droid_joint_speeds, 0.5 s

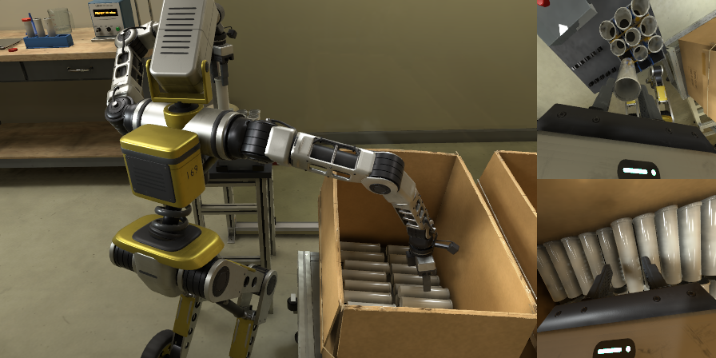R joints 51 79 -111 66 99 -26 56, 274 -632 519, 10 -17 -98, -92 -39 -3, 53. L joints 122 32 -87 99 120 -105 51, 379 110 1025, 0 0 -100, -34 -94 0, 41. Torso joints 256. Base. Camera -795 -694 1483, 75 41 -51, 46 -89 -4

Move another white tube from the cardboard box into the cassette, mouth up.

[-0.04, -0.05, 0.01, -0.06, 0.05, 0.03, -0.03, 0.52, 0.00, 0.01, -0.01, 0.09, -0.05, 0.04, 0.05, 0.74, 0.000, 0.000, 0.000, 0.000]
